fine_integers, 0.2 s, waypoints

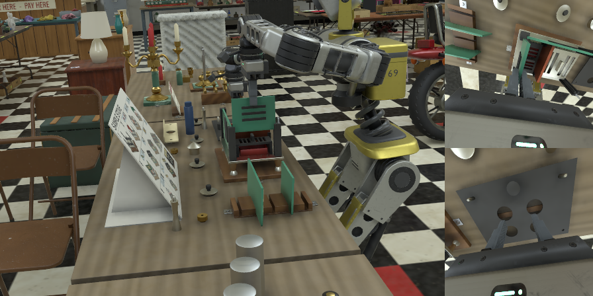R 340 -350 81, 0 0 -100, 0 -100 0, 52. L 346 109 232, 0 0 -100, 0 -100 0, 5. Base. Camera 575 1597 596, -9 -94 -32, -99 11 -6
34049,-34982,8053,31381,11,54,5248,34575,10900,23192,31401,5,61,466,0,0,0

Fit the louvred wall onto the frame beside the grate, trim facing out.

34073,-34949,8089,31437,5,120,5248,34575,10900,17192,31391,191,-1,0,-17,0,0
